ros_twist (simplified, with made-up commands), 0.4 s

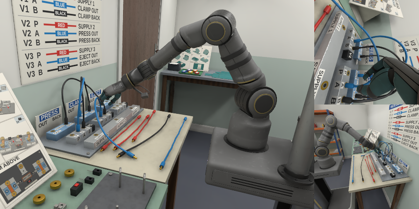R 605 -3 101, 50 -27 -82, 61 78 12, 9, tips 12 24 105, 13 55 105, 5 36 62. Base. Camera 173 791 402, 25 -92 -31, -96 -29 7

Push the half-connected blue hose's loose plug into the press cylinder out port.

twist: {linear: {x: -0.098, y: 0.140, z: 0.049}, angular: {x: 0.34, y: 0.88, z: 0.35}}
gripper: {position: 0.010}
thumb: {thumb_x: 0.000, thumb_y: 0.000, thumb_z: 0.000}
index: {index_x: 0.000, index_y: 0.000, index_z: 0.000}
middle: {middle_x: 0.000, middle_y: 0.000, middle_z: 0.000}
cmd_vel: {linear: {x: 0.000, y: 0.000}, angular: {z: 0.000}}
